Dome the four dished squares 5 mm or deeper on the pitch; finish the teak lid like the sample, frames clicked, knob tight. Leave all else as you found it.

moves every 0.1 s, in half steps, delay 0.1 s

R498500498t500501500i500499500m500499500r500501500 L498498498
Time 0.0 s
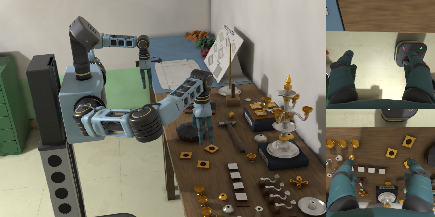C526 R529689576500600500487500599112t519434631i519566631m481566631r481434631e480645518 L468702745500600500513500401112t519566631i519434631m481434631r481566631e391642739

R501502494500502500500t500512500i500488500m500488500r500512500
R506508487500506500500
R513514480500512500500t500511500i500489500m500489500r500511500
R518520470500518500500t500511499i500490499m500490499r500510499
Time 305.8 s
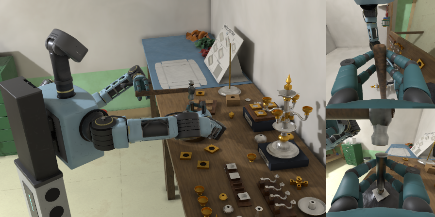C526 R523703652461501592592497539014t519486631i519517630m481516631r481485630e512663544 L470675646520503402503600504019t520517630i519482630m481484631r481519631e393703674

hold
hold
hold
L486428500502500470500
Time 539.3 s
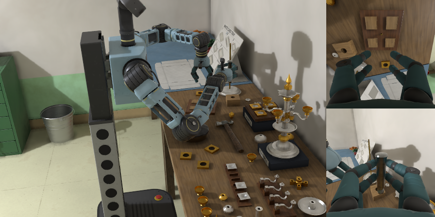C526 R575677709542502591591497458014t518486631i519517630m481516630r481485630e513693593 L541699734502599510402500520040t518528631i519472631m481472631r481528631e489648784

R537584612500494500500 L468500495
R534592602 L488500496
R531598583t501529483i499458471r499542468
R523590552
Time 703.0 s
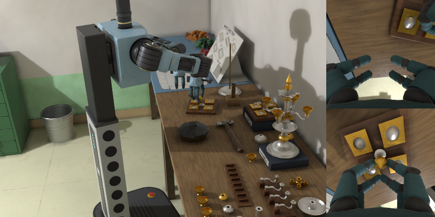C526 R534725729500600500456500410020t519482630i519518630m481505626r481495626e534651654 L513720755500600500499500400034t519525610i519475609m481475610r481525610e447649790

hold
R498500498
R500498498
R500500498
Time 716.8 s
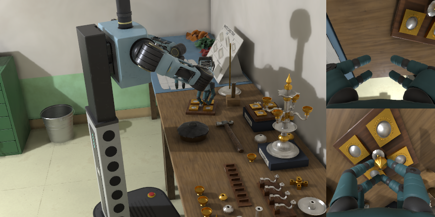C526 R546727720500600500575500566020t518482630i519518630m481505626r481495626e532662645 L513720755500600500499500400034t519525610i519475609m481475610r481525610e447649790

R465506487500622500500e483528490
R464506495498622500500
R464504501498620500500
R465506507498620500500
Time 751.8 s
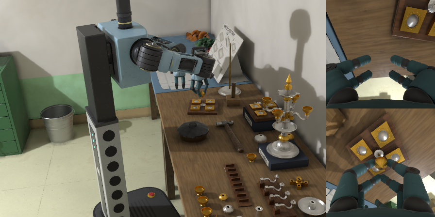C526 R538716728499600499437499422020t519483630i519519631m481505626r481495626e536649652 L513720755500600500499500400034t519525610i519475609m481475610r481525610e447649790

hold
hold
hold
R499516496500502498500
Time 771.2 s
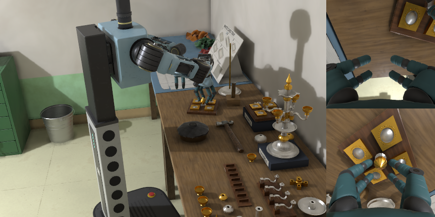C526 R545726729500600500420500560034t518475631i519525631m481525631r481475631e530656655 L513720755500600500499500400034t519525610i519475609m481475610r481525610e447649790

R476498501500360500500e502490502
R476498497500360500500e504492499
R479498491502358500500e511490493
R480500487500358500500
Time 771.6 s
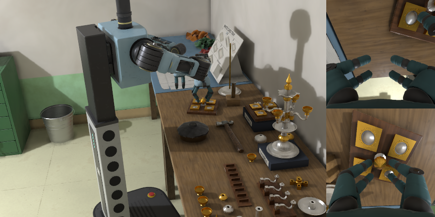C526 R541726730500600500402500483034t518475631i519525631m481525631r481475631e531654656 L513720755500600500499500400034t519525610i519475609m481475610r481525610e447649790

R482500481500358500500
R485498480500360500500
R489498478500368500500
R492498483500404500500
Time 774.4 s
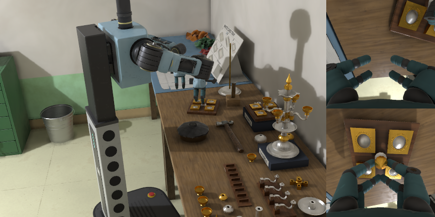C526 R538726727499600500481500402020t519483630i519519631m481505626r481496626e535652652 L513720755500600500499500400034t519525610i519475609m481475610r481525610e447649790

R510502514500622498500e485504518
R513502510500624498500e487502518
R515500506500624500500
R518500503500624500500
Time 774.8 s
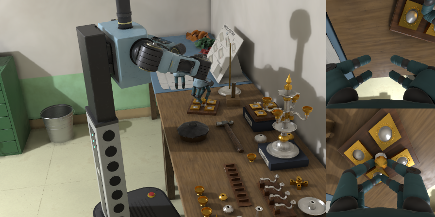C526 R540726729500600500418500442020t519483630i519519630m481505626r481496626e532653655 L513720755500600500499500400034t519525610i519475609m481475610r481525610e447649790

R518500501500626500500
R519500497500626500500i501452462
R517500492500626500500
R516500488500624500500
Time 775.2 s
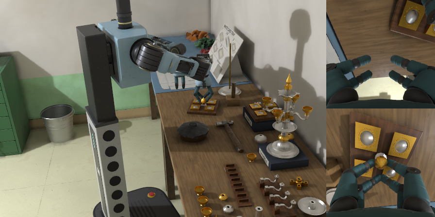C526 R544726730499600500401499512020t519483630i519519630m481505626r481496626e531654656 L513720755500600500499500400034t519525610i519475609m481475610r481525610e447649790

R514500486500624498500
R513500482500624498500e506508489
R509500479500624500500t499533481i501452462e506510485
R507500479500624500500e506510483
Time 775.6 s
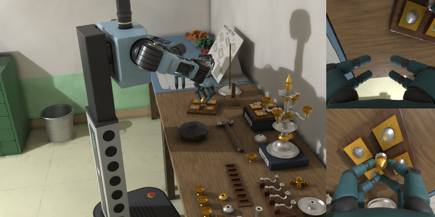C526 R547726728500600501433499575020t519483630i519519630m481505626r481496626e531656654 L513720755500600500499500400034t519525610i519475609m481475610r481525610e447649790

R503500476500626500500e505514482
R499500476500626500500e505516480
R495500477500626500500
R493502479500624502500
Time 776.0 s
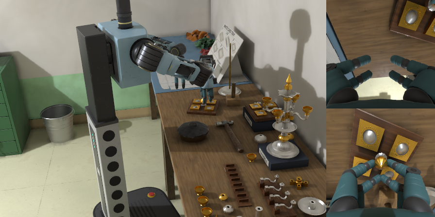C526 R547726725500600501500499600020t518483630i519519630m481505626r481496626e532658651 L513720755500600500499500400034t519525610i519475609m481475610r481525610e447649790

R489502478500624502500
R486500482500624502500
R482500483498624500500
R482500487498624500500
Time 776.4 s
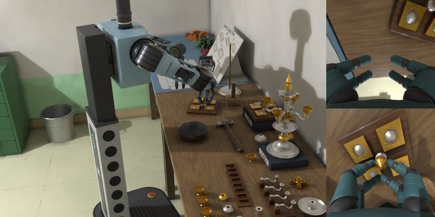C526 R546727722500600501567499575020t518483630i519519630m481505626r481496626e532662647 L513720755500600500499500400034t519525610i519475609m481475610r481525610e447649790

R479500491498624500500e484522496
R479500495500626502500e484520496
R478500497500626502500
R478500501500626502500
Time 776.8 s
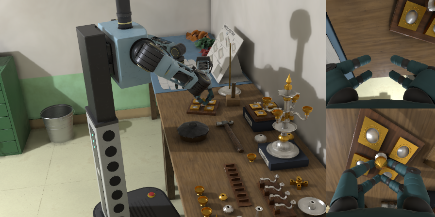C526 R543726720500600500599500511020t518483630i519519630m481505626r481496626e529666645 L513720755500600500499500400034t519525610i519475609m481475610r481525610e447649790

R479500505500624500500
R480500509500624500500
R482500512500624500500
R486500514500624502500e471512522
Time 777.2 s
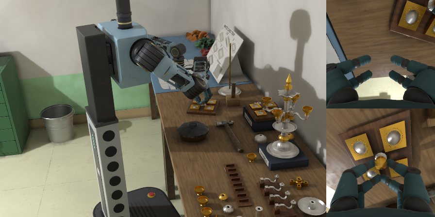C526 R540727721500600500582500442020t518483630i519519630m481505626r481496626e525671646 L513720755500600500499500400034t519525610i519475609m481475610r481525610e447649790

R488500516500624502500e472508524
R492500517500624500500
R495500518500618500500
R498500512502584500500i500452461
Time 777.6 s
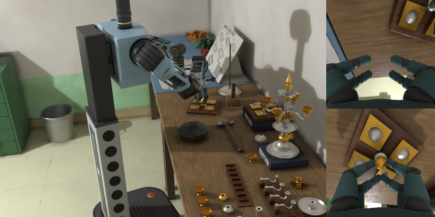C526 R538727724500600500531500405020t518483630i519519630m481505626r481496626e520673649 L513720755500600500499500400034t519525610i519475609m481475610r481525610e447649790

R499500506502546500500
hold
hold
hold
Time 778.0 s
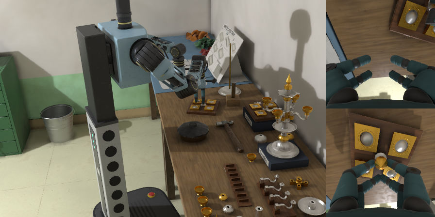C526 R538727726500600500494500400020t518483630i519519630m481505626r481496626e517673652 L513720755500600500499500400034t519525610i519475609m481475610r481525610e447649790

hold
Rt500518492i500471485m500482488r500519488
R500498498t500499500i500499500m500499500r500499500
Rt500498500i500502500m500502500r500498500
Rt500496500i500504500m500504500r500496500
R498498498t500494500i500505500m500510502r500490502
R499498496500492500500t501494500i500505500m500513503r500487503
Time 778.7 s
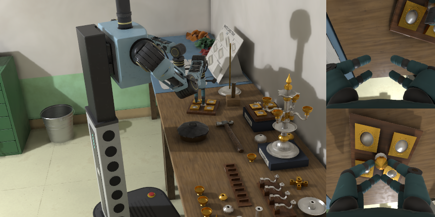C526 R538726726500600500494500400027t518479630i519523631m481508626r481492626e517673652 L513720755500600500499500400034t519525610i519475609m481475610r481525610e447649790

R497498490500454500500t501497501i500502500m500513504r500487504
R500498484500410500500m500510503r500490503
R503498478500376500500i500499500e534488475
R507498477500364500500m500504501r500496501e540484473
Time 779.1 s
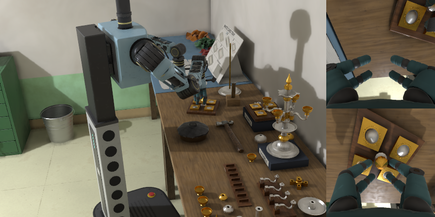C526 R538726725500600500525500403035t519475631i519526631m481522630r481478630e518673650 L513720755500600500499500400034t519525610i519475609m481475610r481525610e447649790

R511500477502360500500e540480475
R515500480502360500500e537478481
R518498484500358500500e534474487
R520498489500360500500e531472492
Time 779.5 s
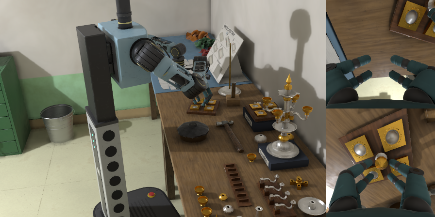C526 R540726721500600501588500452034t519475631i519525631m481524631r481476631e525670646 L513720755500600500499500400034t519525610i519475609m481475610r481525610e447649790

R521498493500360500500
R523498497500360500500
R522498503500358500500
R521498509500358500500
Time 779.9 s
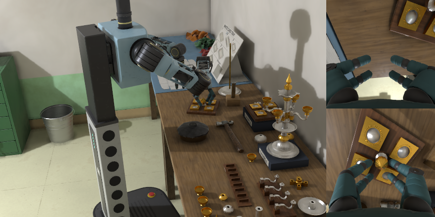C526 R544726721500600500595500531034t519475631i519525631m481524631r481475631e530666645 L513720755500600500499500400034t519525610i519475609m481475610r481525610e447649790

R516500512502358500500
R514498514502358500500
R510498518502360500500
R505498519500360500500e502470531
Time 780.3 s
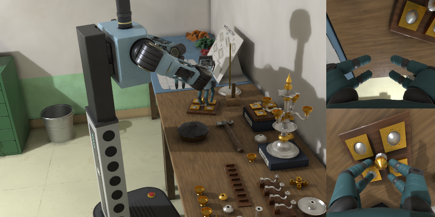C526 R547726723500600500541500591034t519475631i519525631m481524631r481475631e532661648 L513720755500600500499500400034t519525610i519475609m481475610r481525610e447649790

R501498520500358498500e499470532
R497498520500358498500
R491498519500358500500
R488498516500360500500
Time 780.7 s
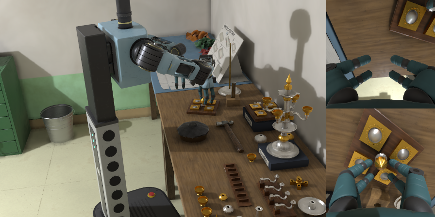C526 R547726727500600500461500592034t519475631i519525631m481524631r481475631e532657652 L513720755500600500499500400034t519525610i519475609m481475610r481525610e447649790

R484498514502360500500
R482498510502360498500
R479498507502358498500
R475498503500358498500e503488507
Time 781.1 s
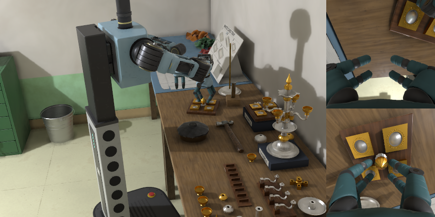C526 R545726730500600500406500534034t519475631i519525631m481524631r481475631e531655655 L513720755500600500499500400034t519525610i519475609m481475610r481525610e447649790

R476498499500358500500e506488503
R477498493500358500500e510488499
R477498489500360500500
R480498483500360500500
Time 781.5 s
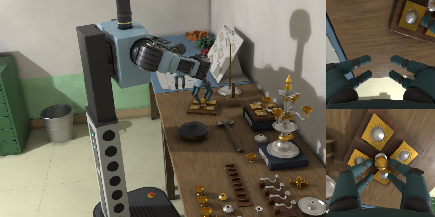C526 R541726730500600500412500453034t519475631i519525631m481524631r481475631e532653655 L513720755500600500499500400034t519525610i519475609m481475610r481525610e447649790

R485498480500360500500
R489498478500366500500
R492500485500404500500
R495500489500448500500
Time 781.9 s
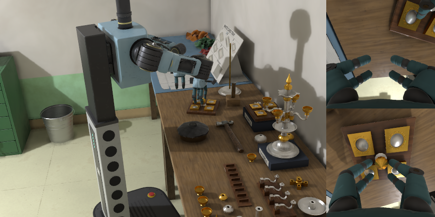C526 R538726727500600500472500404034t519475631i519525631m481524631r481475631e534652653 L513720755500600500499500400034t519525610i519475609m481475610r481525610e447649790

hold
hold
hold
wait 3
R498500498
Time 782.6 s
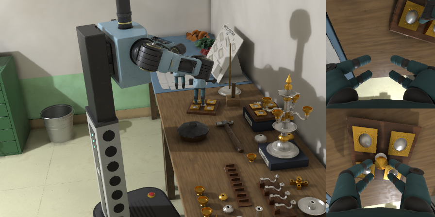C526 R538726726500600500486500401034t519475631i519525631m481524631r481475631e535652652 L513720755500600500499500400034t519525610i519475609m481475610r481525610e447649790

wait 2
Rt500512500i500489500m500489500r500512500
R499496496
Rt500510500i500489500m500489500r500511500
Rt500507496i500486494m500489495r500511495
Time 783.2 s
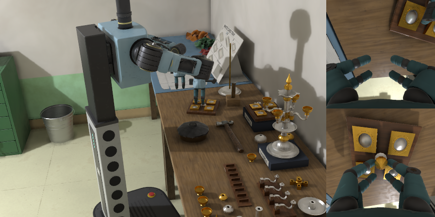C526 R538726726500600500486500401023t519482632i519521632m481516631r481484631e535652652 L513720755500600500499500400034t519525610i519475609m481475610r481525610e447649790

Rt500521488i500467481m500473483r500527483
Rt500530480i500456467m500464471r500536470
Rt500531481i500456467m500470475r500530475
Rt500531481i500455466m500470476r500530475
Ri500455465m500470475
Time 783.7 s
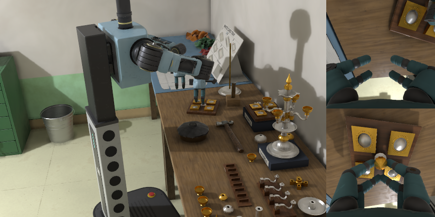C526 R538727726500600500486500401020t519483630i519518631m481505625r481496626e535652652 L513720755500600500499500400034t519525610i519475609m481475610r481525610e447649790

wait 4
R496492497
hold
hold
hold
R501496504500540498500
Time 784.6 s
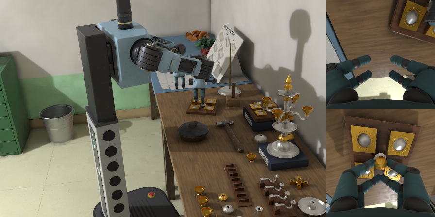C526 R538726726500600500486500401020t519483630i519518631m481505625r481496626e535652651 L513720755500600500499500400034t519525610i519475609m481475610r481525610e447649791

R505498511500582498500e490498517
R506500515500612500500
R510500516500622500500
R512500512500624500500
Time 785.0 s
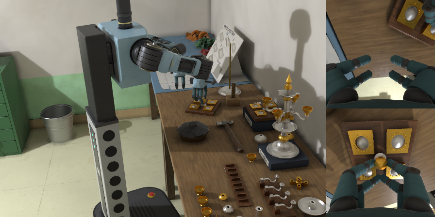C526 R538727728500600500452500412020t519483630i519518631m481505625r481496626e534652653 L513720755500600500499500400034t519525610i519475609m481475610r481525610e447649791

R515498508500624498500
R518498505500624498500
R518498501500624498500
R518498499500624498500
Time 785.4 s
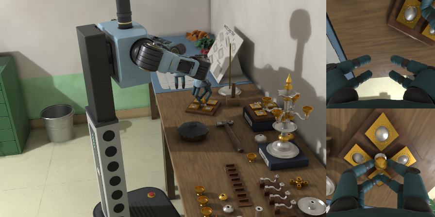C526 R541727730499600500406499466020t519483630i519518631m481505625r481496626e531654656 L513720755500600500499500400034t519525610i519475609m481475610r481525610e447649790

R519498495500626498500
R518498490500626500500e500502498
R516498486500624500500
R514498484500624500500
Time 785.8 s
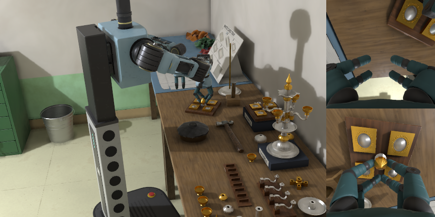C526 R544727730500600500408500538020t519482630i519518630m481505625r481496626e530655656 L513720755500600500499500400034t519525610i519475609m481475610r481525610e447649790

R511498481500624498500
R507498479500624500500
R505498477500626500500
R501498476500626500500
